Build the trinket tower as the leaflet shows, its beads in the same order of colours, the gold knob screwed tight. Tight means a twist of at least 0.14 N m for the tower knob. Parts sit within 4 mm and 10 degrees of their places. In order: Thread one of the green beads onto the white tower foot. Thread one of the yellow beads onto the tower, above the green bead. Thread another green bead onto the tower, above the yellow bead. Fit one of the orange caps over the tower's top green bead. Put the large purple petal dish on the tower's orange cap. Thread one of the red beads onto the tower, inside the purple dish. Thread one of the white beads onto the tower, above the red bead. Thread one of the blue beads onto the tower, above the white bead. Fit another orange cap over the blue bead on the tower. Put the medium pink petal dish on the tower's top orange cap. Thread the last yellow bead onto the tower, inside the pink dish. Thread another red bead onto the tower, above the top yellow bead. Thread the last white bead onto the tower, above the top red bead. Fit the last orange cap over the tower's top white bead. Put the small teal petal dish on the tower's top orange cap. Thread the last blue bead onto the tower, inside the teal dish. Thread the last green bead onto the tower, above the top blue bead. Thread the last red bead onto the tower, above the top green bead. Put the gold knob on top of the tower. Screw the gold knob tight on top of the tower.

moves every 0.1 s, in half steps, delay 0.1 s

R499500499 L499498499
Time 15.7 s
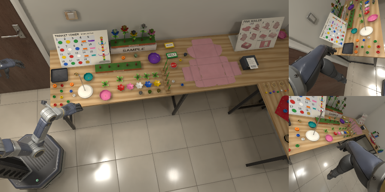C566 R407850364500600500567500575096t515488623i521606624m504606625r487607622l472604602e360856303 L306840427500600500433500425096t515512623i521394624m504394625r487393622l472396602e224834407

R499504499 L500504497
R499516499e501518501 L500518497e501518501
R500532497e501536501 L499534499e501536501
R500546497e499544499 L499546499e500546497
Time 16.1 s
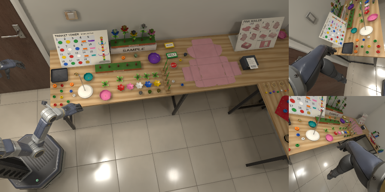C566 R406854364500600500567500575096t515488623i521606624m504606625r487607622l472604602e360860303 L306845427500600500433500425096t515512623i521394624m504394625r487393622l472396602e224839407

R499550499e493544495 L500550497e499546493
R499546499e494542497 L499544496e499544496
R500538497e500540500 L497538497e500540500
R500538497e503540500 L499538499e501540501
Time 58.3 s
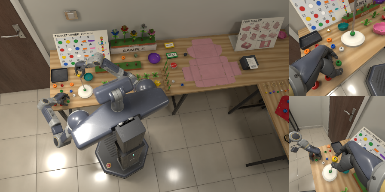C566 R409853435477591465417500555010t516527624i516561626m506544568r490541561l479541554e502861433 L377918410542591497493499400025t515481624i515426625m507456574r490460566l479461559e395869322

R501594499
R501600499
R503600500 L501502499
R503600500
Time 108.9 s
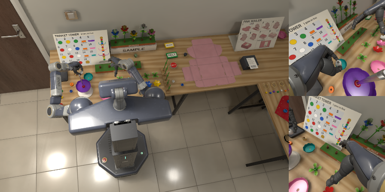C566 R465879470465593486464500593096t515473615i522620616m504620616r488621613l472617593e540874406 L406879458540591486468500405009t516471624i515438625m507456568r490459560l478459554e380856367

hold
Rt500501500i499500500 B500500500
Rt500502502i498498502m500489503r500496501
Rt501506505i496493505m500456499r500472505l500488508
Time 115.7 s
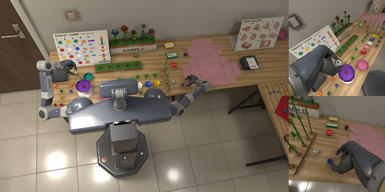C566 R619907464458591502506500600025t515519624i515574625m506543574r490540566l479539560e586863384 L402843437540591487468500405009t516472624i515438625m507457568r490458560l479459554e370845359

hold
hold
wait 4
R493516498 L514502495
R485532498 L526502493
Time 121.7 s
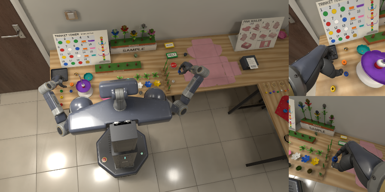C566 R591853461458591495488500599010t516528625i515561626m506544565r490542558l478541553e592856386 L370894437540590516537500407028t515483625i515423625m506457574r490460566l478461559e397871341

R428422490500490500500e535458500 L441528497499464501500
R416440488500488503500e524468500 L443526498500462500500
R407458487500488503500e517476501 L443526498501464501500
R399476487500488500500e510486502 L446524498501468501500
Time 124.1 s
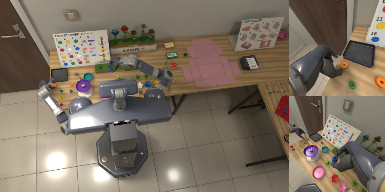C566 R460841445465591477445500584010t516528625i516561626m506544568r490541560l478540555e556838439 L342908438523591535583500445028t515483625i515423625m506457574r490460566l478461559e400873344

R397504486500490500500t501509498m500500499r500500499e415480526
R399504487500490500500i501491497m500500498r499501498l500501499e414480519
R399502487500492503500l500501499e413480512 L501498499
R399504487500492503500m500501498l500501499e415482505
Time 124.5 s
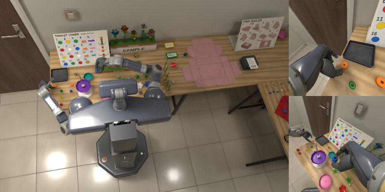C566 R437842442467591474439501579010t516528625i515561626m507544566r490542559l478541554e536833443 L341907438523591535583500445028t515483625i515423625m506457574r490460566l478461559e400873344

R401504487501490501500r500500499e416478501
R420502489501492501500
R444500492501496501500
R473500497
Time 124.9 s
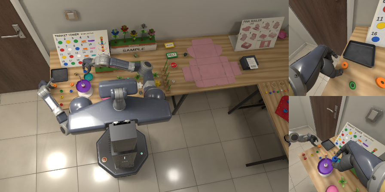C566 R416843439469591472434500575010t516528625i515561626m507545565r490542558l478541553e521829443 L341908438523591535583500445028t515483625i515423625m506457574r490460566l478461559e400873344

Rt501508498i501492498
Rt501506499i501494499m500499501
Rm500499502r500500501l501499501
R501498499r500500502
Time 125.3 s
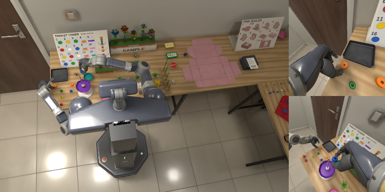C566 R414843439468591473434500575010t516528625i515561626m507544565r490542558l478541553e520829442 L342907438523591535583500445028t515483625i515423625m506457574r490460566l478461559e400873344

Rm500500502l501499502
hold
L503496500
hold
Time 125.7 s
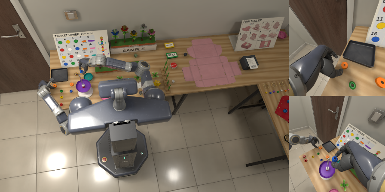C566 R414843439468591473434500575010t516528625i516561626m507544568r490542560l479540555e520829442 L341908438523591535583500445028t515483625i515423625m506457574r490460566l478461559e400873344

hold
hold
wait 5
R495500491
R485500484
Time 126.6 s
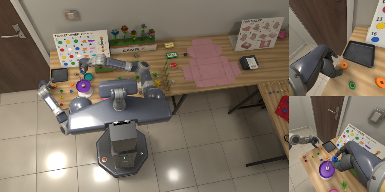C566 R414843439468591473434500575010t516528625i516561626m507544568r490542560l479540555e520829442 L342907438523591535583500445028t515483625i515423625m506457574r490460566l478461559e400873344

R480502481
R482504484
R491504490
R497504494
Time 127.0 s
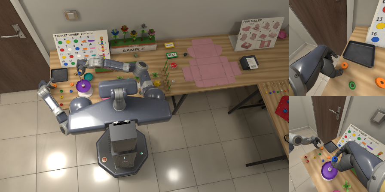C566 R410844436468591473434500575010t516528625i516561626m507544568r490542560l479540555e516829441 L341907438523591535583500445028t515483625i515423625m506457574r490460566l478461559e400873344

R500504497
R501506499
R503508497
R503510497
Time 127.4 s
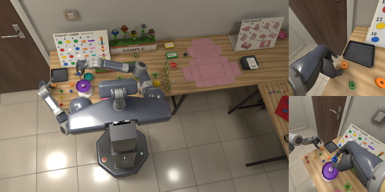C566 R409846436468591473434500575010t516528625i516561626m507544568r490542560l479540555e516830441 L342907438523591535583500445028t515483625i515423625m506457574r490460566l478461559e400873344

R503514497
R504518499
hold
R501502499
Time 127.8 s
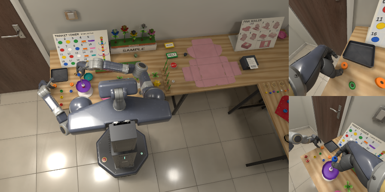C566 R409849436468591473434500575010t516528625i516561626m507544568r490542560l479540555e517832440 L342907438523591535583500445028t515483625i515423625m506457574r490460566l478461559e400873344

R501500499
hold
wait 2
R504498499
R506498500
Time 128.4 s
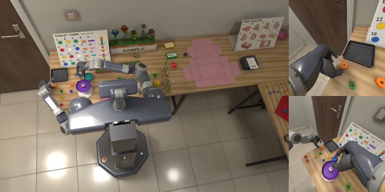C566 R409849436468591473434500575010t516528625i516561626m507544568r490542560l479540555e517832440 L342907438523591535583500445028t515483625i515423625m506457574r490460566l478461559e400873344

hold
hold
hold
R503528497e506510497 L507514505
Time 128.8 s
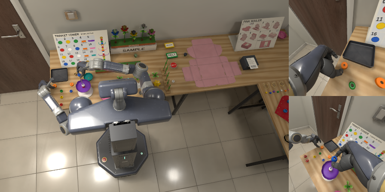C566 R410849436468591473434500575010t516528625i516561626m507544568r490542560l479540555e517832440 L342907438523591535583500445028t515483625i515423625m506457574r490460566l478461559e400873344

R503560497e512528492 L512530510
R504584499e518542487 L514540515
R503596500 L514540515
R501600499 L514534512
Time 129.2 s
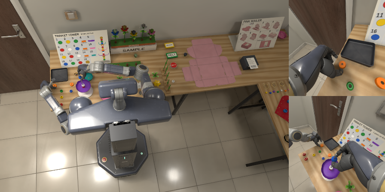C566 R410863436468591472434500575010t517528625i516561626m507544568r490542560l479540555e520840438 L343914440524591535583500445028t515483625i515423625m506457574r490460566l478461559e401874346

R503598497 L510524507
R504580499e511534482
R503556497 L503502500
R501530499500500500500
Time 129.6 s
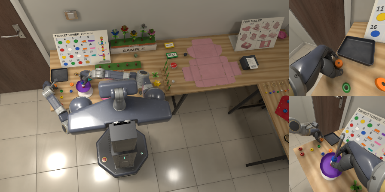C566 R410882436468591473434500575010t517528625i516561626m507544568r490542560l479540555e522848433 L345918442524591535583500445028t515483625i515423625m506457574r490460566l478461559e402874347

hold
Rt499506499i501493498
hold
hold
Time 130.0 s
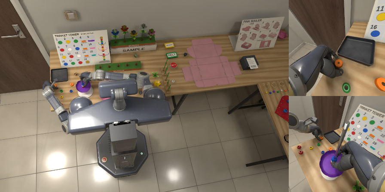C566 R410885436468591472434500575010t516528625i516561626m507544568r490542560l479540555e522849433 L345918442524591535583500445029t515484625i515423625m506457574r490460566l478461559e402874347

hold
hold
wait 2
Rt500503499i500497499 Lt500495500i499504500
Rt501500500i500500501
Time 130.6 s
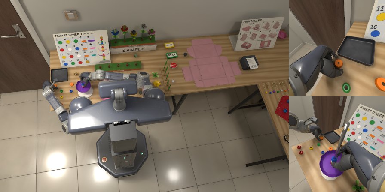C566 R410885436468591472434500575010t516528625i516561626m507544568r490542560l479540555e522849433 L345918442524591535583500445029t515484625i515423625m506457574r490460566l478461559e402874347

Rt500498500i500501500 Li500505500
R501498501t500497500i500502499 Lt500495500i500505500
Rt500496500i500503499 Lt500495500i500505500
R501498499t500494499i500509499m500500502r500499501l500500501 Lt500495500i500505500
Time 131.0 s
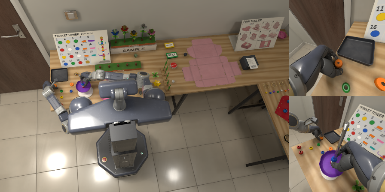C566 R410885436468591472434500575013t516525625i516563626m507544568r490542560l479540555e522849433 L345918442524591535583500445023t515481625i515429625m506457574r490460566l478461559e402874347

Rt499493500i499511500m500499503r500498503l500499502 Lt499494500i500505500
Rt499497500i499508500m500499504r500498503l500499504 Lt499494499i500505500
Rm500499503r500499503l500499503 Lt499493499i500505500
Rm500500503r500500502 Lt499493499i500505500
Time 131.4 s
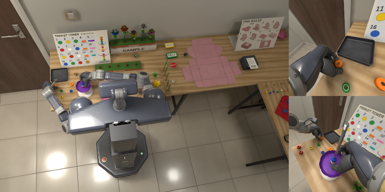C566 R410885436468591472434500575024t515519625i515574626m507543571r490540563l478539558e522849433 L345918442524591535583500445017t516478625i515434626m506457574r490460566l478461559e402874347

Ri500499500r500500502l500500501 Lt500495499i501504499m500500499
Lt500492498i501507497m500500497r500500497l501499498
R504490502 L503488497
R511472506 L503462497500502500500t500491498i501508498m500500497r500500497l501500497
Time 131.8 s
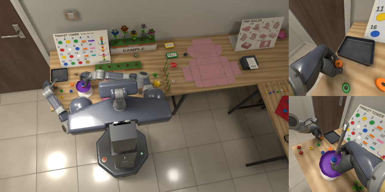C566 R410884436468591472434500575023t515520625i515573626m507543574r490540565l478539559e522849433 L345918442524591535583500445016t516477624i515436625m507456572r490460564l479460558e402874347

R518456514r500501501 L511434498500508500500t500492499i501507499m500500497r500500497l500500498e483490491
R526446517 L524418497500516500500t500494499i500505499m500500497l500500498e479488486
R533438524 L538420495500524500500i501505499m500500497r500499498l500499498e481488488
R538436530 L550428495500532500500e479488489
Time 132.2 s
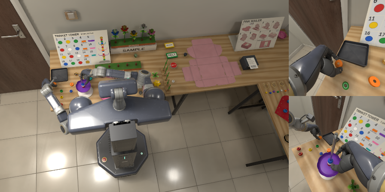C566 R414875439468591473434500575023t515520625i515573626m507543574r490540566l478539559e526845437 L348904442526591533579500438016t515477624i515435625m507456569r490460561l479460555e399872344

R537444529 L555434495500538500500i501506499
R530456524 L555434495500538500500t501493499i501507498r500499500
R522472515 L555434495501538499500i501508498r500499499
R511488506 L555434495501538499500t501492499m500499499l500500499
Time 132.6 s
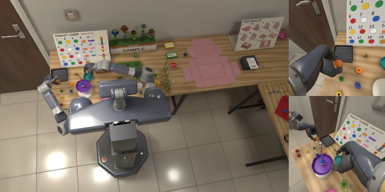C566 R420864446468591473434500575023t515520625i515573626m507543574r490540566l478539559e531841439 L360890441534591525559500419016t515477624i515435625m507456567r490459560l479459554e394869343

L555434495500538500500t501491499i501508498m500499498r500499498
L557434497499538499500l500500499e459468505
L557436497499538499500m500500498l500499499e457466509
L557436497500538500500e461468514
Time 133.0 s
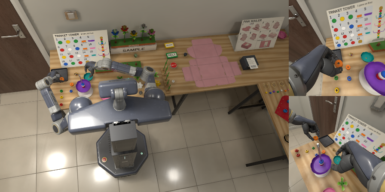C566 R421863446468591472434500575023t515520625i515573626m507543574r490540566l478539559e531841439 L372876440540591514534500406016t515476625i515436625m507455566r490458558l478459553e386863344

L558434495501538499500e461468520
L558434495501538499500
L557436497500538500500
L557434497500538500500
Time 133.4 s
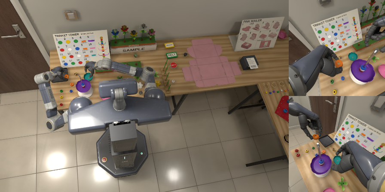C566 R421864446468591472434500575023t515520625i515573626m507543574r490540566l478539559e531841439 L384862439542591503506500400016t515476625i515436625m507456564r490458558l478458553e378856349

L558434495499536499500
L558436495499536499500
L551444497500534500500t502493498i501507498
L540454496501526499500t502493499i500506499m500500501l501501500e482466530
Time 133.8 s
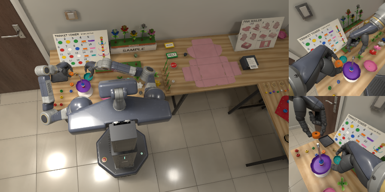C566 R421864446468591472434500575023t515520625i515573626m507543574r490540566l478539559e531841439 L396848438541591490478500402016t516476625i515436625m507456564r490458558l478458553e372848357

L527470497500516497500t501494499i500505499l501501501
L513488496m500500502r500500501
L506498497500502500500t500495499m500500502r500501502
Ll500500501
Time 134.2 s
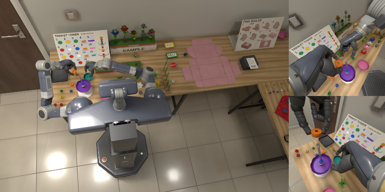C566 R421864446468591472434500575023t515520625i515573626m507543574r490541566l478539559e531841439 L401843437540591486468500405016t517476625i515435626m507456566r490458559l479459553e371845360

hold
L501498499
hold
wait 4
L517498495
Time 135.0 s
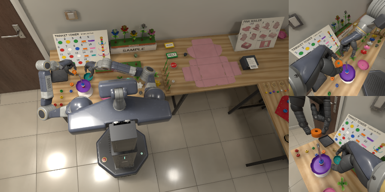C566 R421864446468591472434500575023t515520625i515573626m507543574r490540566l478539559e531841439 L400843437540591486468500405016t517476625i515435626m507456567r490459560l479459554e371845360

L533498492
L537502490
L532506490
L523510493
